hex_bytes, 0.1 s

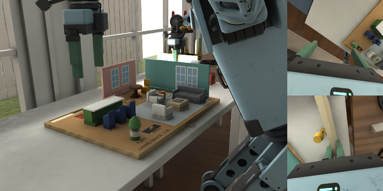R 171 288 1546, 0 100 0, 59 0 81, 10. L -123 124 624, 0 100 -1, 21 1 98, 110. Base. Camera 393, -1 30 95, 100 3 0

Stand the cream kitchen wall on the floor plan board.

80A7FC78E800800800F0C800800800800800800000800800800
